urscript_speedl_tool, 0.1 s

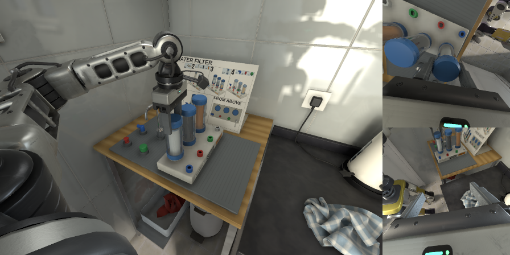R 371 133 51, -58 59 56, 65 -7 76, 110. L -54 275 405, 0 100 0, -36 0 -93, 56. Base. Head 41 35. Camera 1310, 0 58 82, 100 0 0

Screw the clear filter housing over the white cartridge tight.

speedl(in_tool([0.000, 0.000, 0.000, 0.00, 0.00, 0.00]), a=5) # right
rq_move(0) # right
speedl(in_tool([-0.003, -0.006, 0.004, 0.00, 0.00, 1.95]), a=5) # left
rq_move(137) # left
set_base([0.000, 0.000, 0.00])
set_head([0.00, 0.00])
